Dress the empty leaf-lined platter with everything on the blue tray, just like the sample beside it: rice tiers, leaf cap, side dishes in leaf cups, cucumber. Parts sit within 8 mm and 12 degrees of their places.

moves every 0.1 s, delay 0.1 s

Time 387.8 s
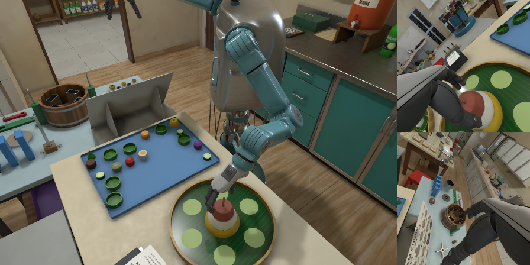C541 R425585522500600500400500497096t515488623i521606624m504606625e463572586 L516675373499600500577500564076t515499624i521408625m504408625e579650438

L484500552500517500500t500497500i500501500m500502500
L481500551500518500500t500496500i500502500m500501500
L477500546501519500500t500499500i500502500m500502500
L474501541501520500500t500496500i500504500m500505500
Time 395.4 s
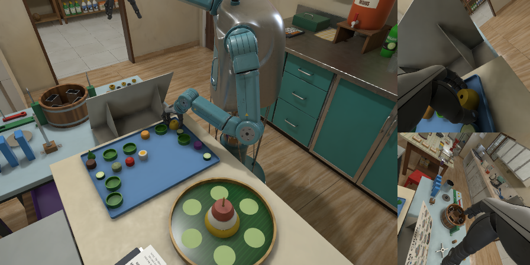C541 R425585522500600500400500497096t515488623i521606624m504606625e463572586 L469700494499600501581501441051t515488624i521422625m504422625e548665440

Lt500495500i500505500m500504500
Li500505500m500504500
Lt501500500i500499500m500505500
Li500499500m500501500
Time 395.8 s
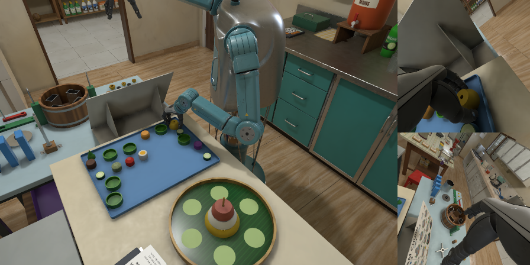C541 R425585523500600500400500497096t515488623i521606624m504606625e463572586 L469700494499600501581501441045t515487624i521426626m504427625e548665440

Lt501495500i500503500
L501503500t501490499i499507499m500501499
Lt501487499i499508499m500502499
hold
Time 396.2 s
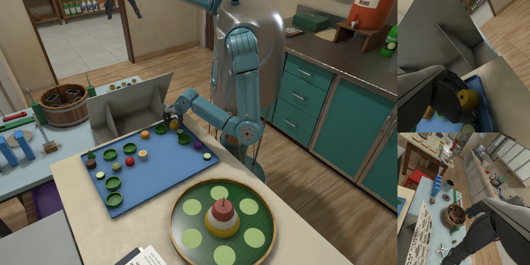C541 R425585522500600500400500497096t515488623i521606624m504606625e463572586 L469700494499600501581501441044t515487624i521427626m504428625e548665440

L500502500t501487499i500507499m500503500
hold
L499496499m500503500
L499487497m500503499
L494475490500499501500
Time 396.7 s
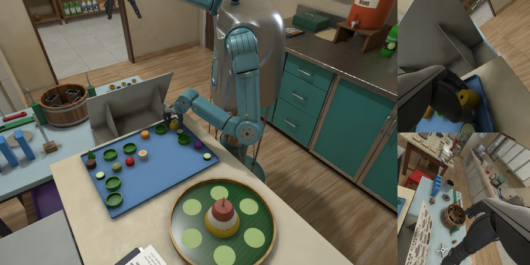C541 R425585522500600500400500497096t515488623i521606624m504606625e463572586 L469699494499600501581501441041t515485624i521428626m504428625e548665440

L486467480500497500500e483496490
L479463471500494500500e479494487
L477463465500492500500e478492485
L479466460500490500500e482490483
